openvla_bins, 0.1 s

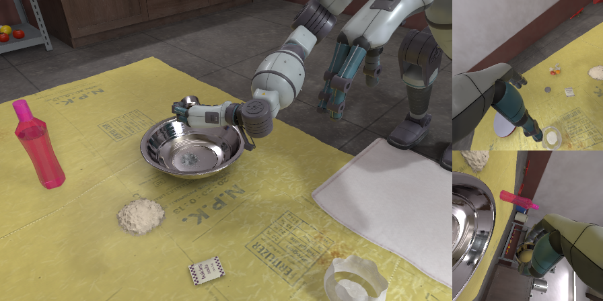R -109 -132 1053, -39 -36 84, -92 14 -37, 54, tips 21 20 153, 30 94 155, 5 94 154. L 214 -101 558, 1 79 61, 73 -42 54, 119, tips 21 14 152, 30 -130 154, 6 -130 154. Camera 802, 0 -79 -61

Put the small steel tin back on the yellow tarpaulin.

136 140 115 107 132 123 83 128 128 128 128 128 128 128 128 128 128 128 128 128 128 128 255 128 128 128 128 128 128 128 128 128
